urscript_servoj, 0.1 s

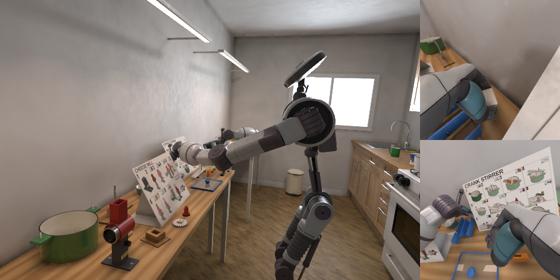R joints 31 64 -26 108 83 -42 51, 655 -293 1025, 2 79 -61, 97 -16 -18, 0, tips 30 54 100, 26 59 153, 8 54 93. L joints 72 -2 -61 47 5 -80 120, 945 -54 903, 39 -18 -90, -43 -90 0, 38, tips 22 -26 153, 30 -84 154, 6 -84 154. Torso joints 545. Base. Camera 164 1479 1453, 25 -95 -17, -96 -26 4
servoj([0.5445, 1.1216, -0.4518, 1.8818, 1.4549, -0.7296, 0.8966]) # right
rq_move(255) # right
set_thumb([0.030, 0.054, 0.100]) # right
set_index([0.026, 0.059, 0.153]) # right
set_middle([0.008, 0.054, 0.093]) # right
servoj([1.2566, -0.0385, -1.0679, 0.8131, 0.0884, -1.3881, 2.0898]) # left
rq_move(175) # left
set_thumb([0.022, -0.026, 0.153]) # left
set_index([0.030, -0.084, 0.154]) # left
set_middle([0.006, -0.084, 0.154]) # left
set_torso([0.545])
set_base([0.000, 0.000, 0.0000])

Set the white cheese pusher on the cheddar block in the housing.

set_thumb([0.030, 0.055, 0.100]) # right
set_index([0.026, 0.060, 0.153]) # right
set_middle([0.009, 0.054, 0.093]) # right
rq_move(211) # left
set_thumb([0.023, -0.045, 0.149]) # left
set_index([0.030, -0.074, 0.152]) # left
set_middle([0.006, -0.079, 0.153]) # left
set_base([0.000, 0.000, -0.0005])
